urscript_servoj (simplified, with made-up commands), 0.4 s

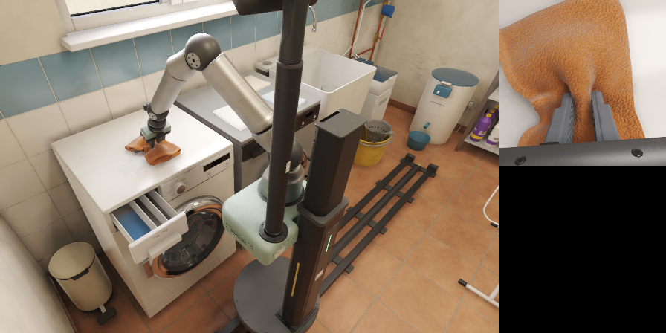R joints -30 37 -12 107 -6 13 27, 605 176 883, 43 0 -90, 1 -100 0, 17. Torso joints 514. Base. Camera -441 607 1652, 56 -53 -64, -68 -73 1
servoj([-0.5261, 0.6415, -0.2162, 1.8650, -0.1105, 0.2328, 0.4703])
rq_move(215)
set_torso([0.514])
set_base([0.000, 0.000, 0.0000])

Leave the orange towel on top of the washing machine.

servoj([-0.2602, 0.6938, -0.0870, 1.7478, -0.1174, 0.2729, 0.3005])
rq_move(233)
